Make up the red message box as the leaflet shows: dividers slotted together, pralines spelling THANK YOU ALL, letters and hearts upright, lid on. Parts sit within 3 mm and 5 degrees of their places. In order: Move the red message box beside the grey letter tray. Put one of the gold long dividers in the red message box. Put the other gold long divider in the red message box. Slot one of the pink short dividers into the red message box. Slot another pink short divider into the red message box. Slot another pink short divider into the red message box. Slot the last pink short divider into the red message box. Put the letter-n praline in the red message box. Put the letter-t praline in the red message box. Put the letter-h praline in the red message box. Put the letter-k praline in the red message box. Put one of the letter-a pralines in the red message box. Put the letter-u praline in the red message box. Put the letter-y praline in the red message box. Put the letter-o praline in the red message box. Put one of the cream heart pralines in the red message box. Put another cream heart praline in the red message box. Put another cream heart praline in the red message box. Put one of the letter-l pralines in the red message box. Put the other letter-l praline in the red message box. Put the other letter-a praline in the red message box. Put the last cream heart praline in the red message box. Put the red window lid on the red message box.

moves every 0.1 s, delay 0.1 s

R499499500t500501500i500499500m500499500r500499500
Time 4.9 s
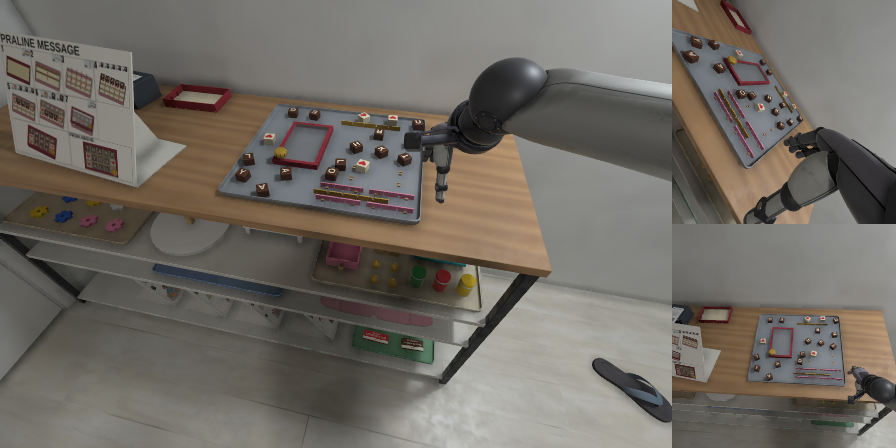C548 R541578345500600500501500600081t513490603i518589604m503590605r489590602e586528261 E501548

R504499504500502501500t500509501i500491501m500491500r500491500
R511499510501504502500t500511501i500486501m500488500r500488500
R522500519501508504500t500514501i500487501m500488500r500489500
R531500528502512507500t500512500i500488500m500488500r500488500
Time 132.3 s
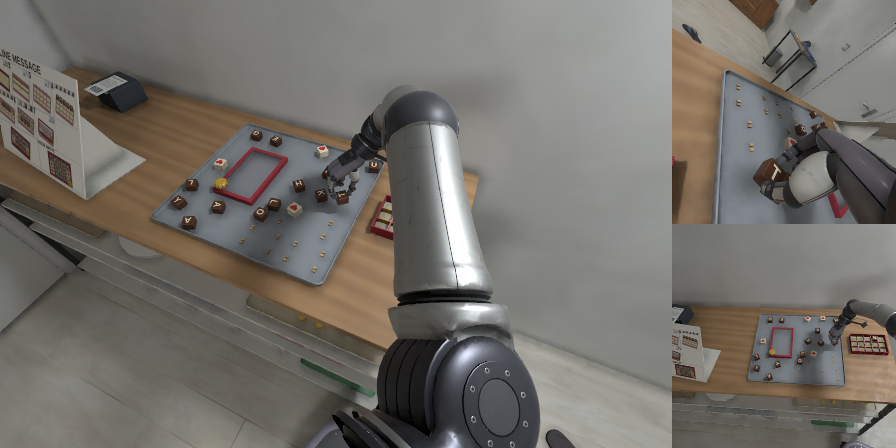C552 R505635379496600499404496472015t512519605i513555606m506537557r492535551e528552326 E454552

R515494499499528503500
R517498499500534504500e525477490
R518499499500537504500e528477488
R518499498501538504500e528477486
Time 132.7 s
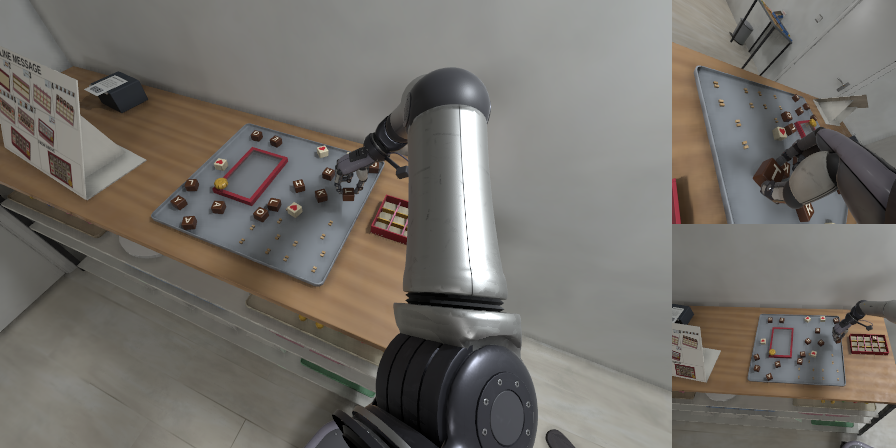C552 R509633380492600500400492501015t512519605i513555606m506537557r492535551e533546324 E454552

R518499499501538503500e527481485
R518499499502538503500
R518499499502537503500
R517499499502534503500e530492484
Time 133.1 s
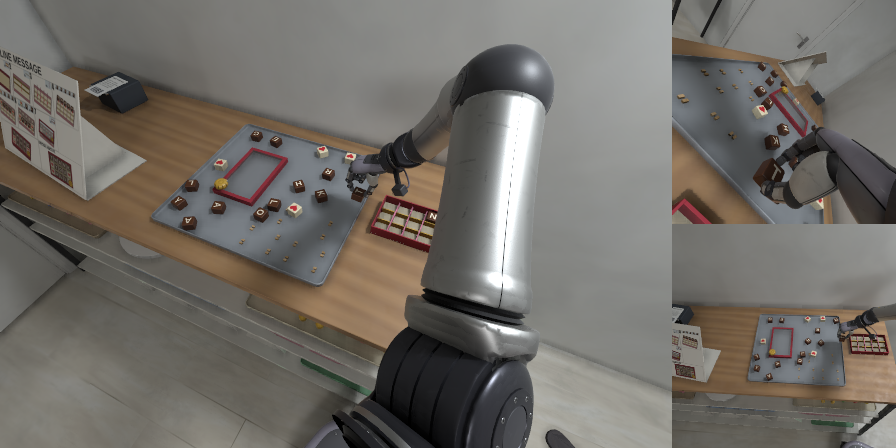C552 R516633380489599506413487547015t512519605i513555606m506537557r492535551e543538319 E454552

R515499498502531502500e526495486
R513500498502528502500e514494490
R511500497501526502500e491489497
R511500499502526501500
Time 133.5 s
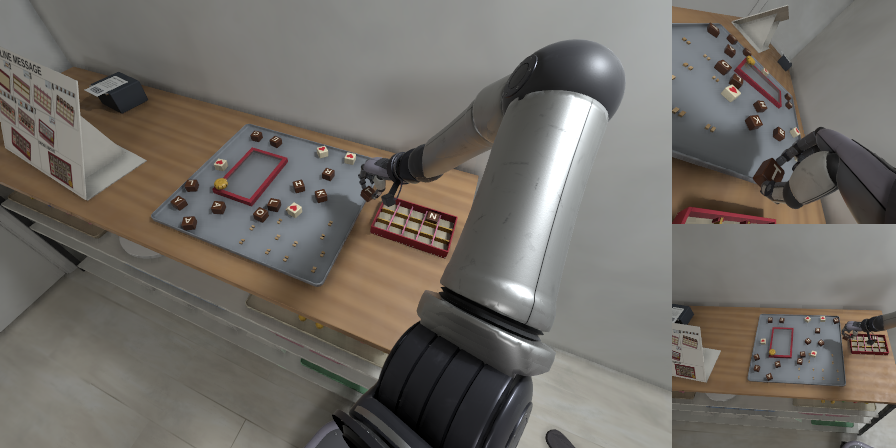C552 R521633380489599513439483578015t512519605i513555606m506537557r492535551e552536313 E454552

R512500500503528500500
R514499500504532500500
R516499500504535500500
R517499500504538500500
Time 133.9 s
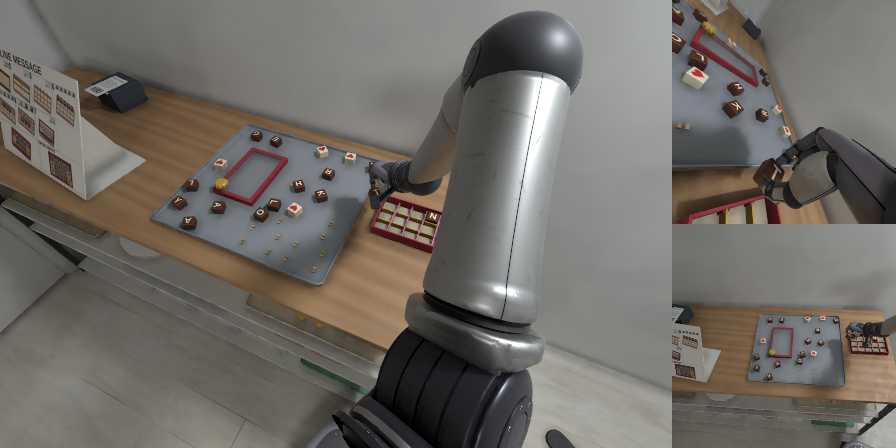C552 R527633380495598520475480595015t512519605i513555606m506537557r492535551e533530315 E454552

R517500500504537500500
R515499499504534500500
R512501500504529500500
R509505499503523500500
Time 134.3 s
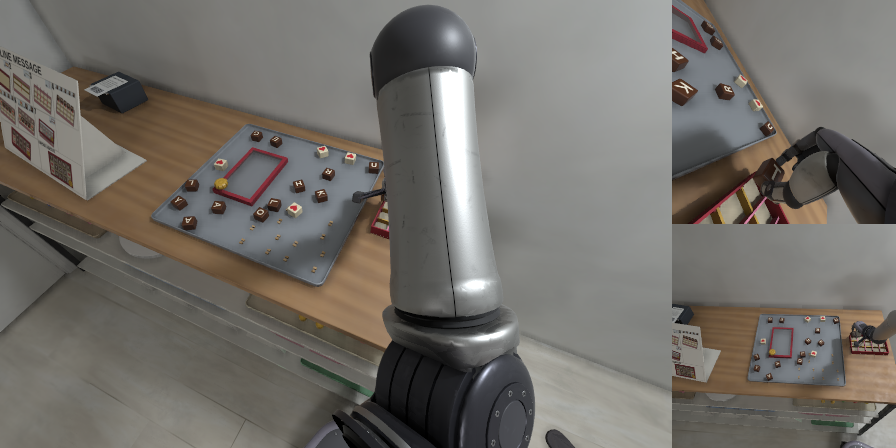C552 R533634380503597524513476596015t512519605i513555606m506537557r492535551e518531316 E454552

R506509500502517499500
R504510500501512499500
R503508500501507499500
R502505499501504500500
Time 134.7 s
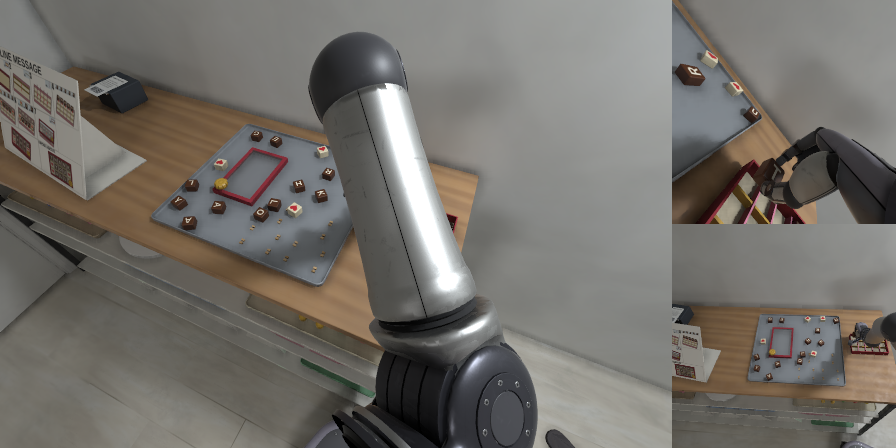C552 R536636380510596525535473590015t512519605i513555606m506537557r492535551e506536317 E454552

R501502499
R500500499500501500500
hold
hold
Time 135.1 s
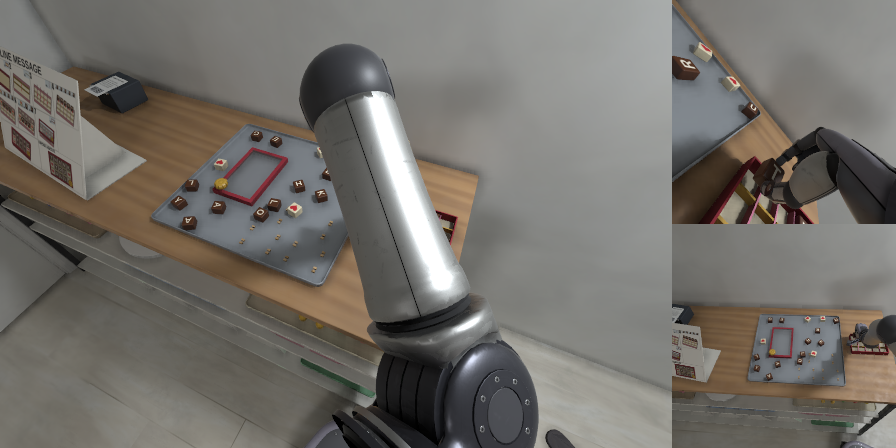C552 R537638380511596525539473588015t512519605i513555606m506537557r492535551e504538317 E454552

hold
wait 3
R498503500502501499500
R498508500504501498500
R498514500504501498500
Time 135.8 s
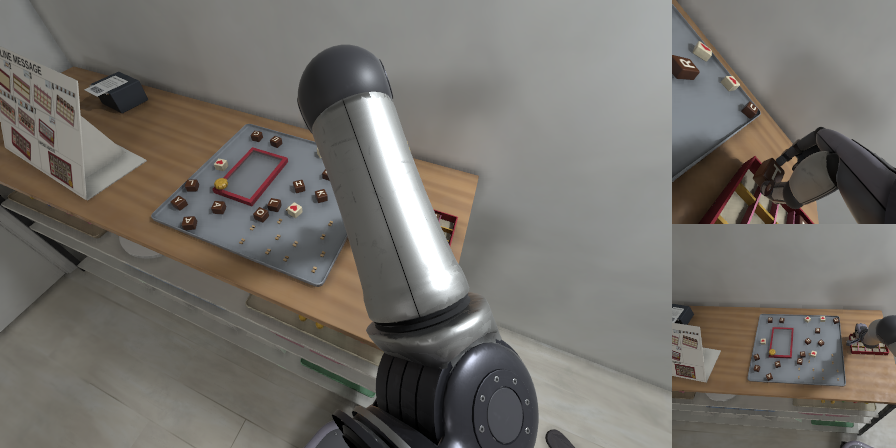C552 R537638381511596525539472588015t512519605i513555606m506537557r492535551e503539318 E454552

R499517500
R499515499
R500510499
hold
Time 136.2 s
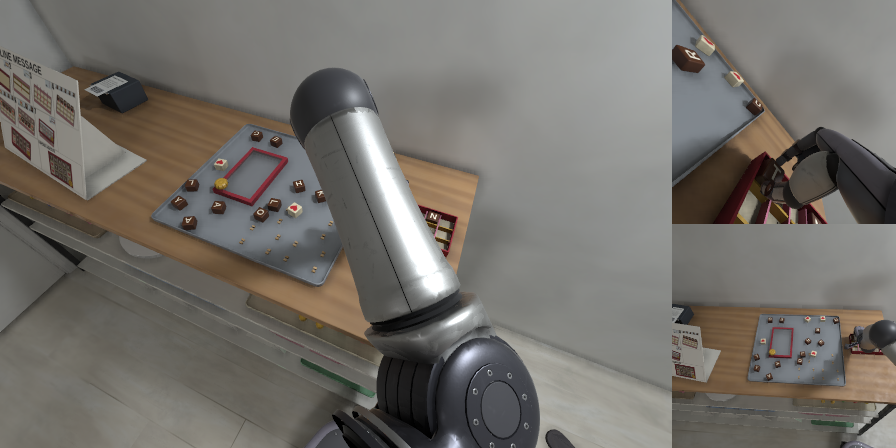C552 R536644381513595529539468586015t512519605i513555606m506537557r492535551e501545320 E454552

R500501499
hold
hold
hold
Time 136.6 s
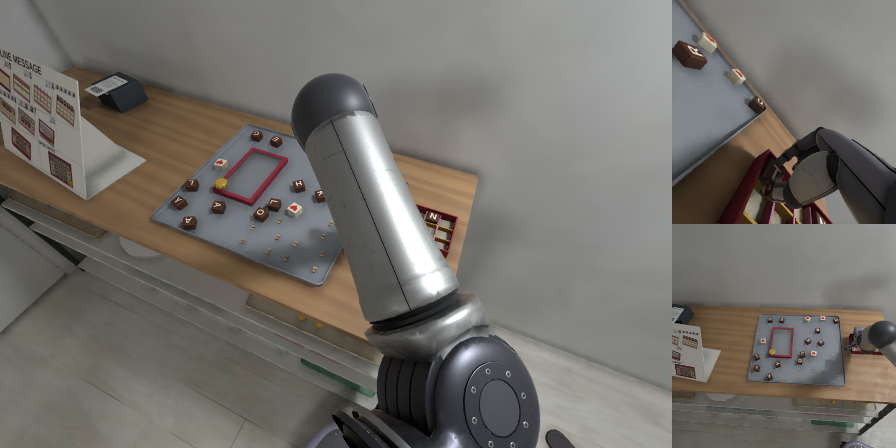C552 R536645381513595529539468586014t512519605i513555606m506537557r492535551e501546320 E454552

Rt501506499i501495499r500500499
Rt500502500i500498500r500500499
Rt500499500i500501500r500500501
R499498499t500498500i500502500r500500501
R499494499t500496500i500503500
R500488499t500495500i500504500
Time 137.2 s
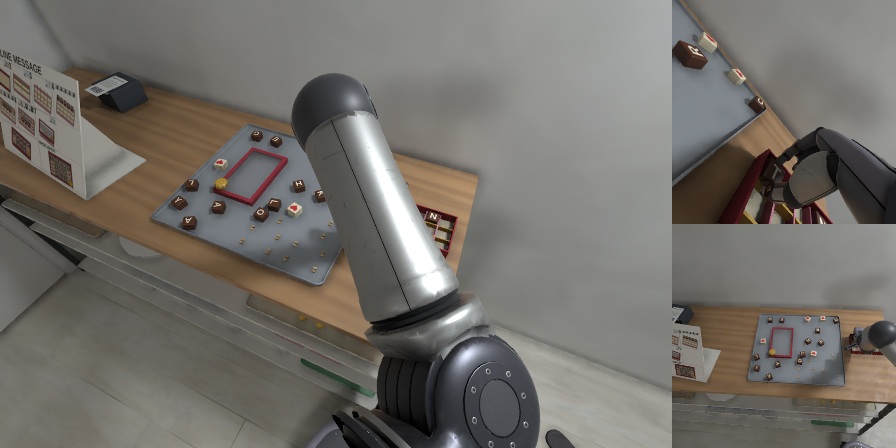C552 R536645381513595529539469586017t512517605i513557606m506537557r492535551e501546320 E454552

R499481499t500492499i500510499m500500502r500500502
R497477500500499501500t500496499r500499503
R490481502499496501500m500500504r500499503
R481490505497493501500i500502500
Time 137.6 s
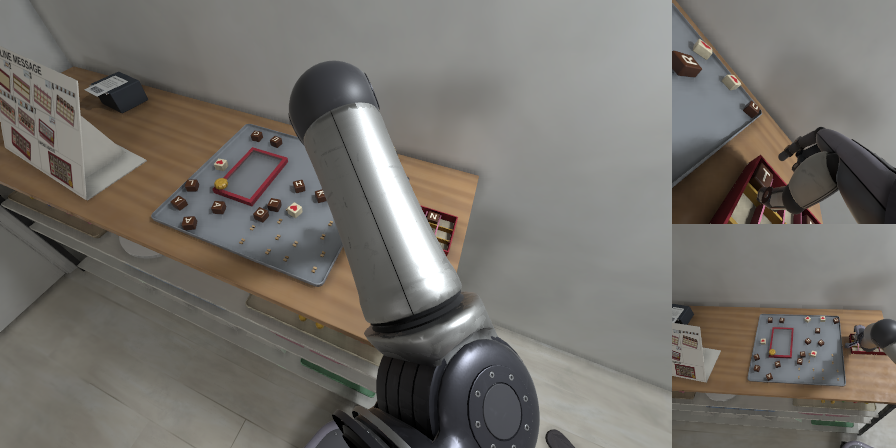C552 R536640381513595529539469586027t512511604i513565605m506537559r492534553e501541318 E454552

R468496510496488501500m500500503r500500501
R456499514494484502500r500500501
R448499516493481502500
R445499516493479502500t501501501
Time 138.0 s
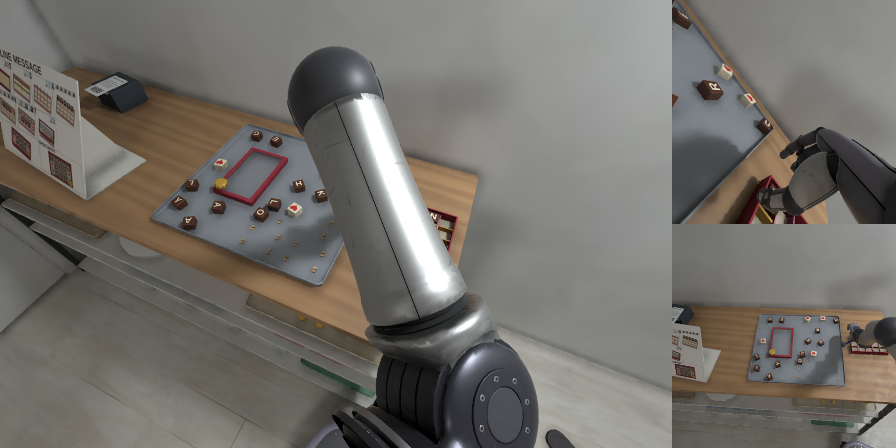C552 R523638385507597524525475593028t512511604i513567605m506537562r492534555e502538316 E454552

R444498517493478501500
R443498518493478501500
R442498518492478500500
R443499517492479500500
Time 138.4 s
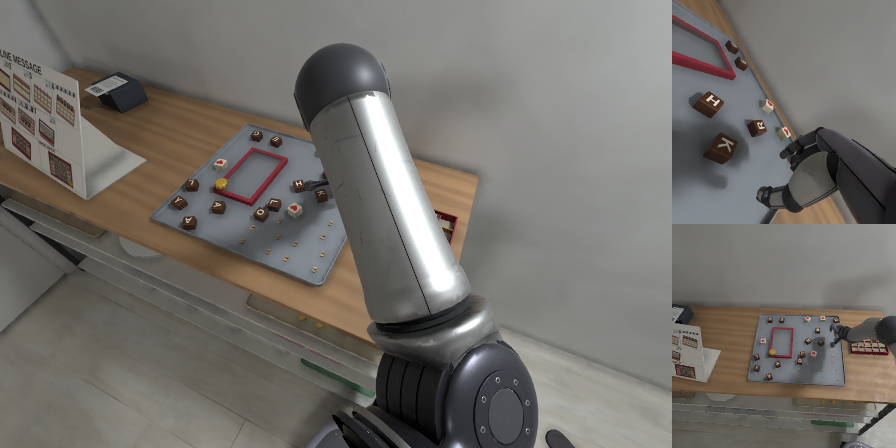C552 R505638391501599517502483599027t513512605i513567605m506537562r492534555e503538317 E454552

R447498516493481500500
R454499514494483499500
R463503511496486499500
R472508508497489499500
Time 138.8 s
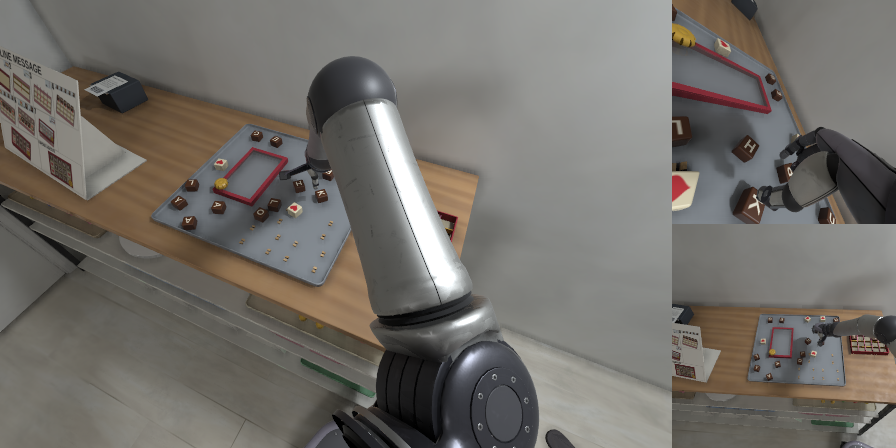C552 R485638397499600507478493597027t513512605i513567605m506537562r492534555e506543320 E454552

R482510505498493500500
R489510503499496500500
R494507500499498501500
R496503499
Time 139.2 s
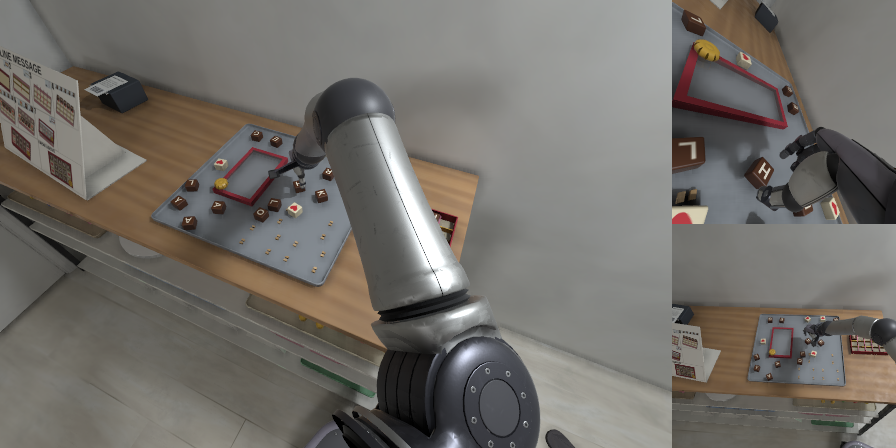C552 R477641399499600504468496595027t513512605i513567605m506537562r492534555e506549323 E454552

R498500499500499500500
hold
hold
hold
